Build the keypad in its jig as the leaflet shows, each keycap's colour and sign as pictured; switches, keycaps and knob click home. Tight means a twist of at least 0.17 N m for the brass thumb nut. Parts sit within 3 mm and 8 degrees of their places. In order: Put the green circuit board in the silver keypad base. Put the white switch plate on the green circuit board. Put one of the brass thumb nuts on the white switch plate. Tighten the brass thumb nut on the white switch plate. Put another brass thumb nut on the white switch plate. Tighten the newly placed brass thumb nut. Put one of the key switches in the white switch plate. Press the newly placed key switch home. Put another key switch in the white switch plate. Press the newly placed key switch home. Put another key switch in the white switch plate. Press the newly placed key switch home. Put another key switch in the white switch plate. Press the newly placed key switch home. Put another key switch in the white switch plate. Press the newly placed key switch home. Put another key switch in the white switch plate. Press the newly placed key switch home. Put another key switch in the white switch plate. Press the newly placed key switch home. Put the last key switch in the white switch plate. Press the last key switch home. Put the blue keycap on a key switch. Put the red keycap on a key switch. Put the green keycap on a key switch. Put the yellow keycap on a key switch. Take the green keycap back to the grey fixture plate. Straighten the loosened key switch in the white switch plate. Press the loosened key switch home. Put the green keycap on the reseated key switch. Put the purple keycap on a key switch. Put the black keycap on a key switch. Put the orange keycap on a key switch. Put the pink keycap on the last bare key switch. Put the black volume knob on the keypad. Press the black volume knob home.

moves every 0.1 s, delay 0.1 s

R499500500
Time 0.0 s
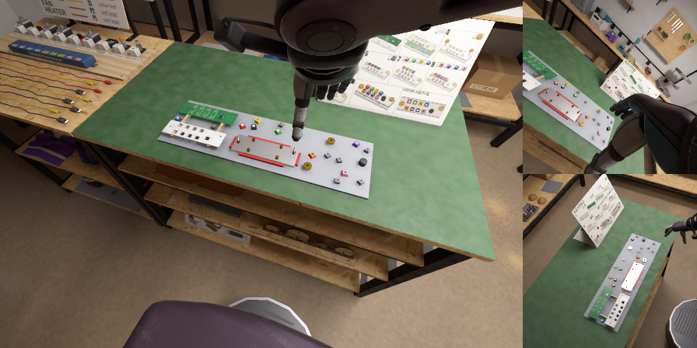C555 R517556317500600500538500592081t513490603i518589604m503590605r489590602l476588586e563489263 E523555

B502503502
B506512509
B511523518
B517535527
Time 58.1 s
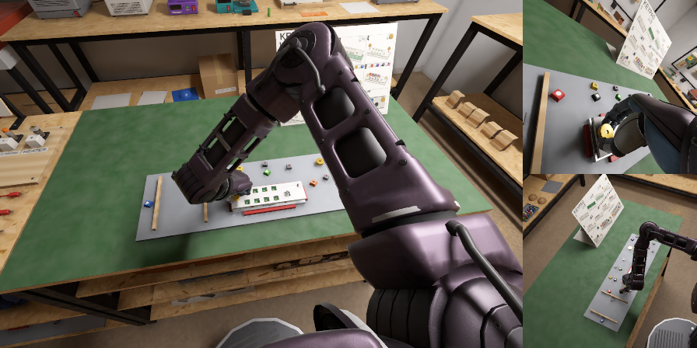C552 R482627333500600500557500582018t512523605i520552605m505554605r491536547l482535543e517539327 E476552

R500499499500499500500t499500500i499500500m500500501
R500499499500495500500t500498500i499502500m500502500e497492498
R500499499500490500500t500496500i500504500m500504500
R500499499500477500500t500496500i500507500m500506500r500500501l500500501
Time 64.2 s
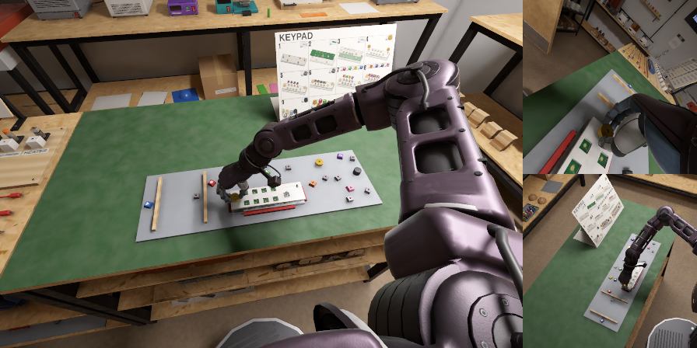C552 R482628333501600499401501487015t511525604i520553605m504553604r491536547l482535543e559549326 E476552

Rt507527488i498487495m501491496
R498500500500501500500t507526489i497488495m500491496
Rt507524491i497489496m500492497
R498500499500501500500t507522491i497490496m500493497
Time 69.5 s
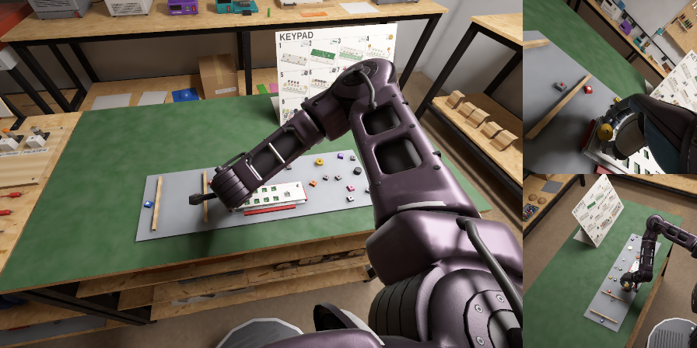C552 R482628333499600499493501600025t507521604i521558605m505557604r491536547l482535543e540551329 E476552

Rt503498501m500501501r501498504l500499503
Rt502501501r500500504l500500502
Rr500500504l500501503
R500497499
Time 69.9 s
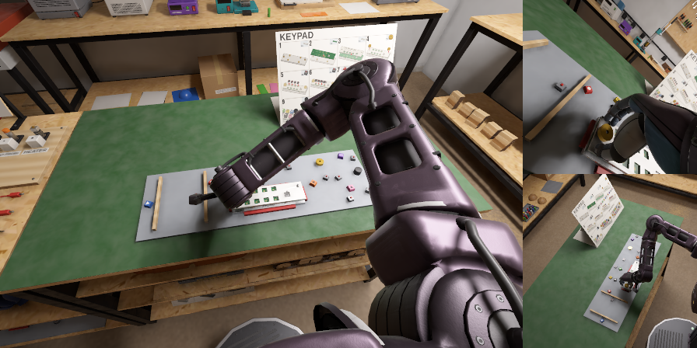C552 R482628333500600499494501600035t512515604i520562605m505563605r492534552l482533546e540551329 E476552

R500492499l500500501e500489500
R501489500l500500501e498486499
R502491501e501490499
R508495504500501499500
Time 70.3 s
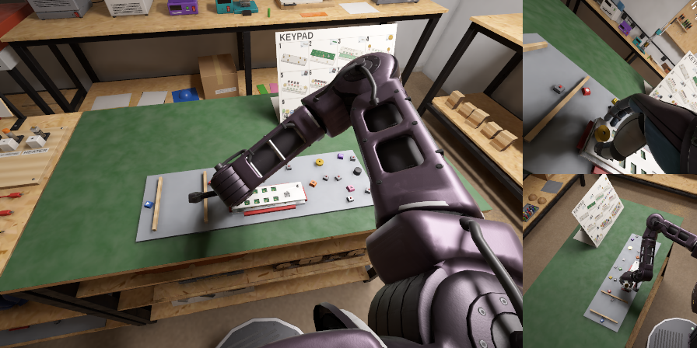C552 R482626333499600499494501600034t513516605i520562605m505562605r491534555l481534549e540548329 E476552

R516496508l501500501
R526498514500502500500
R534499519500502500500
R543500524500503500500l500499500e544494489
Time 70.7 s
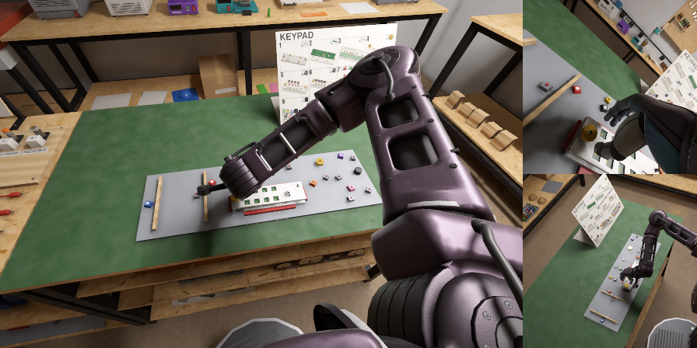C552 R489624337500600499495501600034t513516605i520562605m505562605r491534555l482534550e547547328 E476552

R550501528500504500500
R555501531500504500500e557504478
R558502533500504500500e558514473
R560502533501504500500e555519469
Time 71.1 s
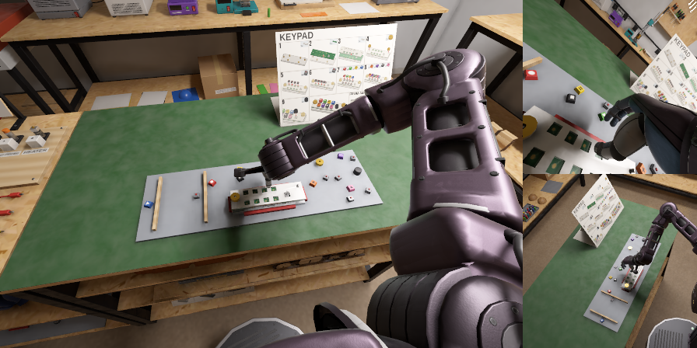C552 R507624348499600499500501600034t513516605i520562605m505562605r491534555l482533550e566546323 E476552

R560503533501505499500
R554504530501504499500
R547503528500503500500
R539503523500503500500
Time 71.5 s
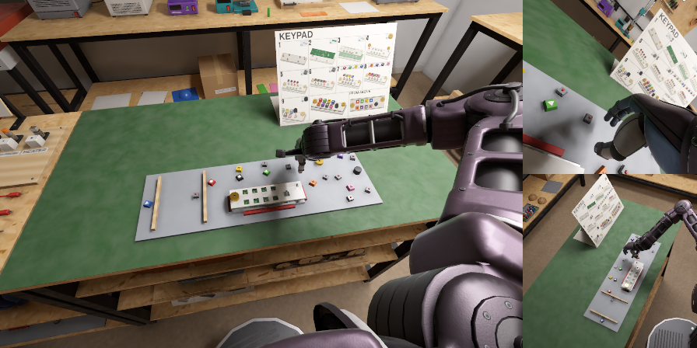C552 R530625361500600499505501600034t513516605i520562605m505562605r491534555l482533550e584551312 E476552

R531504517
R522505512501502500500
R513506507
R506504503
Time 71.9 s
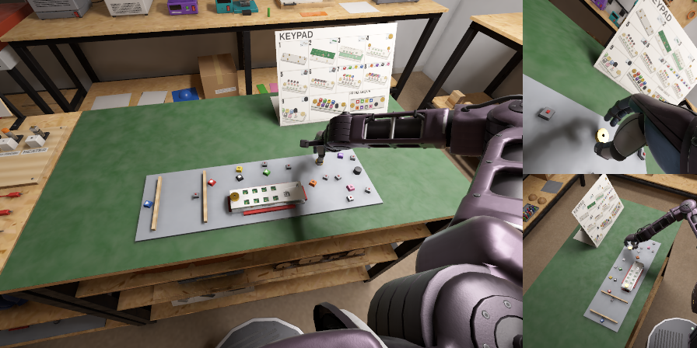C552 R543627369499600499508501600034t513516605i520562605m505562605r491534555l482533550e589552308 E476552

hold
R500500500
hold
R499500499
R499501499
